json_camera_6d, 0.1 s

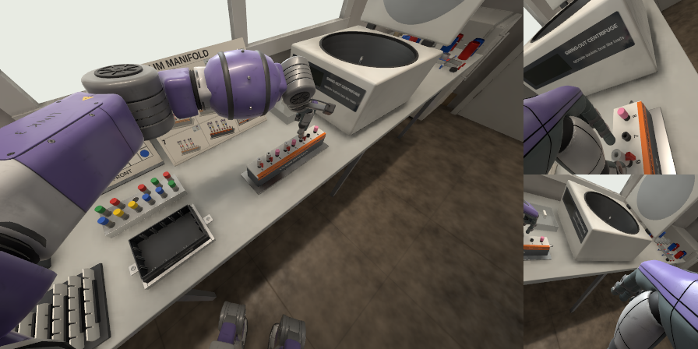R 397 -9 166, 0 58 81, 21 -79 57, 96, tips 15 -12 123, 21 106 124, 4 106 125, -13 107 122. L 134 -142 563, 0 58 81, -49 71 -51, 13, tips 15 -27 124, 15 -66 126, 6 -44 74, -10 -40 66. Base. Head 12 54. Camera 1244, 0 -58 -81
{"right": {"position": [0.397, -0.009, 0.166], "rotation": [-0.978, -0.168, 0.120, 0.207, -0.795, 0.570], "gripper": 0.096, "thumb": [0.015, -0.012, 0.123], "index": [0.021, 0.106, 0.124], "middle": [0.004, 0.106, 0.125], "ring": [-0.013, 0.107, 0.122]}, "left": {"position": [0.134, -0.142, 0.563], "rotation": [0.871, 0.398, -0.289, -0.491, 0.708, -0.507], "gripper": 0.013, "thumb": [0.015, -0.027, 0.124], "index": [0.015, -0.066, 0.126], "middle": [0.006, -0.044, 0.074], "ring": [-0.010, -0.040, 0.066]}, "base": [0.000, 0.000, 0.000], "head": [0.208, 0.948]}

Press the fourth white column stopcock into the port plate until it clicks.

{"right": {"position": [0.397, -0.009, 0.167], "rotation": [-0.978, -0.168, 0.121, 0.207, -0.795, 0.571], "gripper": 0.096, "thumb": [0.015, -0.012, 0.123], "index": [0.021, 0.106, 0.124], "middle": [0.004, 0.106, 0.125], "ring": [-0.013, 0.107, 0.122]}, "left": {"position": [0.134, -0.137, 0.570], "rotation": [0.871, 0.398, -0.288, -0.491, 0.708, -0.508], "gripper": 0.013, "thumb": [0.015, -0.027, 0.124], "index": [0.015, -0.066, 0.126], "middle": [0.006, -0.044, 0.073], "ring": [-0.010, -0.040, 0.065]}, "base": [0.000, 0.000, 0.000], "head": [0.211, 0.947]}
